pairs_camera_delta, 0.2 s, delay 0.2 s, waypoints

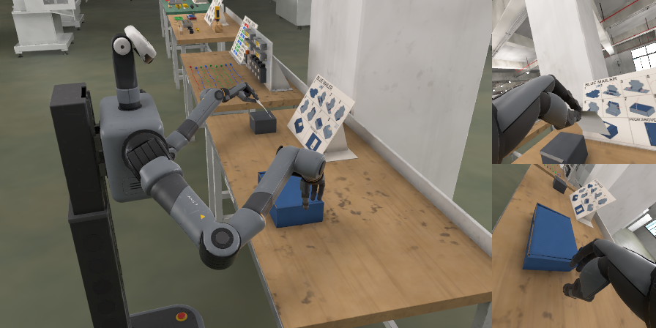R 196 115 1430, 0 87 50, 32 -47 82, 36, tips 17 20 123, 26 73 125, 6 73 124, -15 74 121. L 41 -298 2057, 78 45 43, -39 89 -23, 0, tips 17 -38 123, 24 -50 125, 6 -44 68, -13 -41 60. Base. Camera 907, -1 -89 -46

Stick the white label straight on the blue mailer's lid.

R: position x=+0 y=+0 z=+0 rotation rx=+0.2 ry=+0.5 rz=+0.3 grip=-1 thumb thumb_x=+0 thumb_y=+0 thumb_z=+0 index index_x=+0 index_y=+0 index_z=+0 middle middle_x=+0 middle_y=-1 middle_z=+0 ring ring_x=+0 ring_y=+1 ring_z=+0 | L: position x=+37 y=+65 z=-132 rotation rx=-0.6 ry=-0.9 rz=+1.8 thumb thumb_x=+2 thumb_y=-7 thumb_z=-2 index index_x=+0 index_y=+6 index_z=-3 middle middle_x=+0 middle_y=-1 middle_z=-5 ring ring_x=+0 ring_y=-1 ring_z=-1 | base forward=+0 left=+0 turn_left=+0.1
